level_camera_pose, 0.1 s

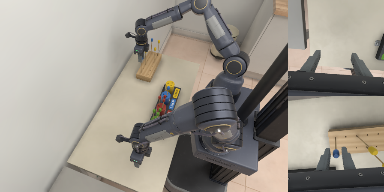R 0 855 923, 0 100 0, 36 0 93, 25. L 2 877 310, 0 100 0, 35 0 94, 70. Base. Camera 1023, 2 80 60, 100 -2 0
R500714481500600500536500593025 L500719328500600500535500594070 B500500500

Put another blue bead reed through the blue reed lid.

R500714481500600500536500593010
